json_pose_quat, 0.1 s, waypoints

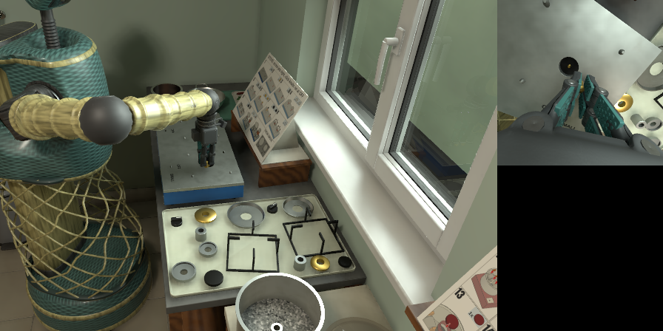R 587 -12 128, 0 1 -100, 62 -79 -1, 8. Base. Camera 982 -1244 1006, -16 81 -57, 97 23 5
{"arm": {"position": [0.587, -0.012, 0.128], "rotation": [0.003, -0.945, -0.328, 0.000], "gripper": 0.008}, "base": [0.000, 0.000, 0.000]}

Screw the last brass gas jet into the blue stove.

{"arm": {"position": [0.586, 0.005, 0.123], "rotation": [0.002, -0.947, -0.323, 0.000], "gripper": 0.005}, "base": [0.000, 0.000, -0.001]}
